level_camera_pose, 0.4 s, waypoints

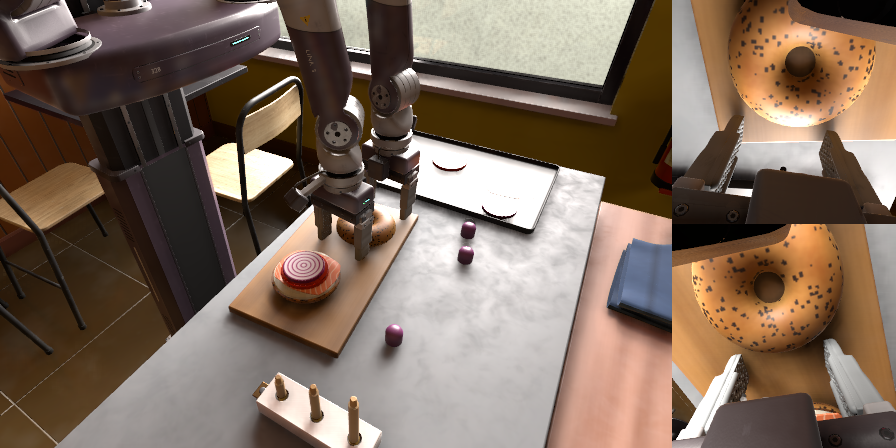R -5 492 551, -1 100 0, 76 1 -64, 73. L 82 489 652, -1 100 0, -77 0 64, 73. Base. Camera 518, -2 64 77, 100 3 0
R499623388499600500576501436073 L521622413499600500423500564073 B500500500

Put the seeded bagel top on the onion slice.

R501623390499600500576501436073 L518623411
